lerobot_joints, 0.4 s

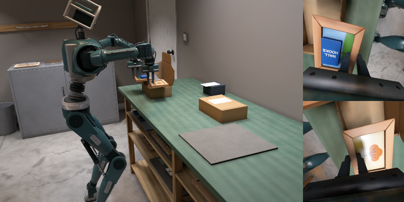R joints 97 25 -100 99 95 -82 -12, 445 -62 128, 1 0 -100, 100 -8 1, 19. L joints 101 44 -104 118 94 -81 -22, 390 153 127, 0 0 -100, -100 8 0, 19. Torso joints 409. Base. Camera -32 -1769 560, 26 92 -30, 96 -28 -5
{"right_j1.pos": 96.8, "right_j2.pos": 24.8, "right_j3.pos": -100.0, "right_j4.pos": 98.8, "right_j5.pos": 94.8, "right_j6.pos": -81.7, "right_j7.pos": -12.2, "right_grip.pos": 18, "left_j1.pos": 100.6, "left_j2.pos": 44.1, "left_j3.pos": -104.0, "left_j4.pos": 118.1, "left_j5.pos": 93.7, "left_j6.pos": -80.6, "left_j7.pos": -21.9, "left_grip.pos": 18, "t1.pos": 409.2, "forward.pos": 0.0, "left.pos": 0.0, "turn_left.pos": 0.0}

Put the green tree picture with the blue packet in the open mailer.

{"right_j1.pos": 96.9, "right_j2.pos": 24.9, "right_j3.pos": -100.0, "right_j4.pos": 99.0, "right_j5.pos": 94.7, "right_j6.pos": -81.7, "right_j7.pos": -12.2, "right_grip.pos": 0, "left_j1.pos": 100.6, "left_j2.pos": 44.0, "left_j3.pos": -103.9, "left_j4.pos": 118.2, "left_j5.pos": 93.6, "left_j6.pos": -80.6, "left_j7.pos": -21.7, "left_grip.pos": 0, "t1.pos": 409.3, "forward.pos": -7.7, "left.pos": 54.7, "turn_left.pos": 2.6}
